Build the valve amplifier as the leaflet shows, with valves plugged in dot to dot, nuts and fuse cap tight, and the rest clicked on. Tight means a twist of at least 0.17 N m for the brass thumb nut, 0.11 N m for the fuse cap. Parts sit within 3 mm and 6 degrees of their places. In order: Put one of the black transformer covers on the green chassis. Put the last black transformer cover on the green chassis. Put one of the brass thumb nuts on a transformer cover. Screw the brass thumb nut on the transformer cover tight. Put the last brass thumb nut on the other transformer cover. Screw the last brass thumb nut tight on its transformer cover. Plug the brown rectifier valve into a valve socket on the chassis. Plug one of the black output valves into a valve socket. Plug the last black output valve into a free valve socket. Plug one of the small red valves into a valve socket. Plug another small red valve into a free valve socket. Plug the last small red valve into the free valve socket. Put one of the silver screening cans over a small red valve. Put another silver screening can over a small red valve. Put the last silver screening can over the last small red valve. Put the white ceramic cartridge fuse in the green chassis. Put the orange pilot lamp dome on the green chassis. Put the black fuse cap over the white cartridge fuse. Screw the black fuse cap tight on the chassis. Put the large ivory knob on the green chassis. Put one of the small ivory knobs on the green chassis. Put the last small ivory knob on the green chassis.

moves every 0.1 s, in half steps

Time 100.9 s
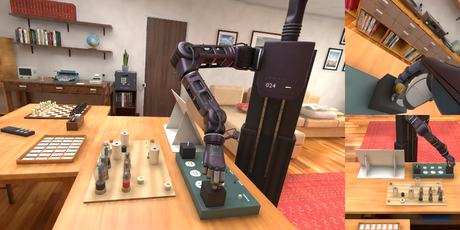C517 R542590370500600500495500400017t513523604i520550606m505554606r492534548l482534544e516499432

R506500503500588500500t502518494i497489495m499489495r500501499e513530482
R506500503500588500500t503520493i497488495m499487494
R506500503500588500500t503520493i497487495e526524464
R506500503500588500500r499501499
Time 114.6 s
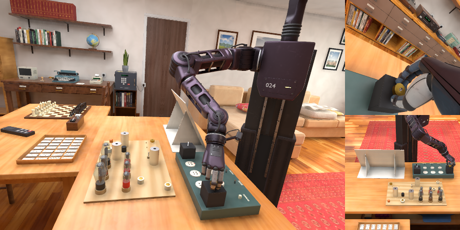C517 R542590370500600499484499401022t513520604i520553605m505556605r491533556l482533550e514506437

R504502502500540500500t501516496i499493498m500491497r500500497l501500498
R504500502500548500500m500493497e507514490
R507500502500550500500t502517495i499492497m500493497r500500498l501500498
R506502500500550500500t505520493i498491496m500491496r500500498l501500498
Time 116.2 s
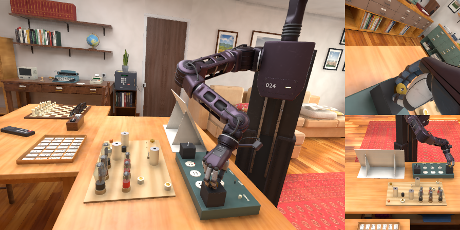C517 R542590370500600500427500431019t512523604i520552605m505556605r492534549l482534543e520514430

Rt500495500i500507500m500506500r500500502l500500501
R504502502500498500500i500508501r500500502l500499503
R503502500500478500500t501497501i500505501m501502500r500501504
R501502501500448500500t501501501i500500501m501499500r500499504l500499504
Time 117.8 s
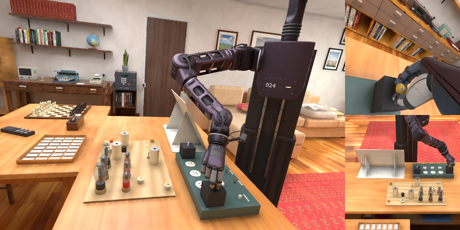C517 R542590370500600500467500406016t511524604i521549605m505554605r492534552l482533547e515509436

R504502502500550500500t506529488i497487495m499484493r500500498l500500498
R503502503500550500500t509532485i496486494m499482491r500500498l500501498
R503500503501550501500r500500498e513512479
R503500503501552501500m498481491r500500498l500501498
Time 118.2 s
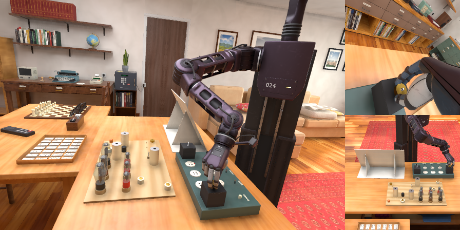C517 R542590370500600500437500422015t507525604i520549605m509555605r492534550l482534545e518513432

R503500503501540501500t513531485m495480490r500501498
hold
hold
Rt514530487i498486494r499501499
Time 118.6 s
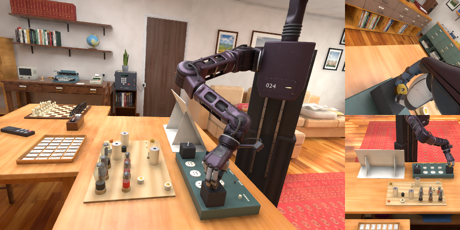C517 R542590370500600500425500434015t507525603i519549605m508555606r492535548l482534544e520515429

R501500504500496500500t507515496i499493498m498490497
R503500506500490500500t499500500i499500500m499500500r500499500
Rt499498500i499502500m500502500r501499501
R501502504t500496499i500504499m501504499
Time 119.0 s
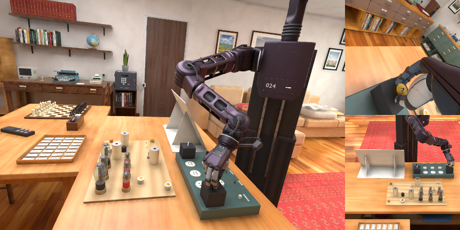C517 R542590370500600499428500431019t506523604i519551606m507557606r492534548l482534543e520514430

Rt503493500i500510499m500507499r500500502l500500501
R501502504501494501500t504494500i500511499m499506499r500500503
R503502503500466500500t504497501i500508500m498501500r500499503l500499504e482480522
R503500500500434500500t504506501i500498501m498495500r499500506l501498506
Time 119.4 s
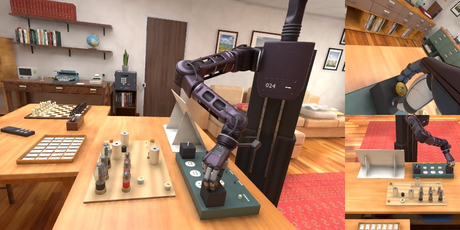C517 R542590370500600500434500425033t510517604i520562605m507563605r492534551l482534545e519513431

R503500503500412500500t503506501i500497501m499495500
R503500503500410500500t502506500i500496500m499495500e473462539
R503500503500438500500i500494500m500495500
R503500500500472500500t500499500m500495500
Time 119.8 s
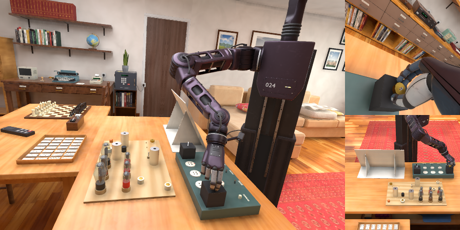C517 R542590370500600500482500402022t514522605i520557605m505556605r491534556l482532550e514507437

Ri500495500m500495500
Ri500494500m500495500
Ri500494500m500499500
R504502504500502500500t499502500i500498500m500499500
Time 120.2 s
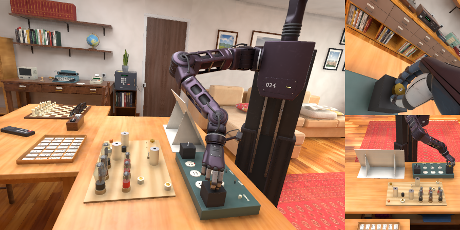C517 R542590370500600500484500401020t514520605i520551606m505553606r491534556l482532550e514507438

R504502504500518500500t500515496i499494497m500494497r500500499l500500499
R504502504500538500500t501527491i498489495m499488494r500500497l500500498
R506502503500548500500t501527489i498487494m499486493
R506502503500550500500t502525491r500500498l501500498e510516485
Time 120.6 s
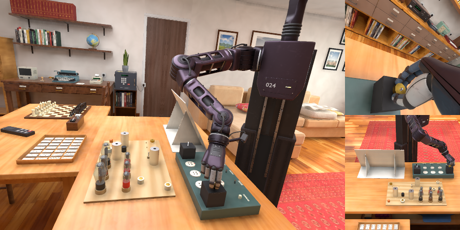C517 R542590370500600500464500407016t512523604i520550605m505553605r491534553l482533549e515510437

R504500502501550501500t504524491i497488496r500500498l501501498
R503500503501550501500t506525490i497489496m499484493r500500498
R503500503500550500500t508529488i497488495m499482491r500500498l500500498
R503502506500548500500t510532486i497486494m498480490r500500498l500500498
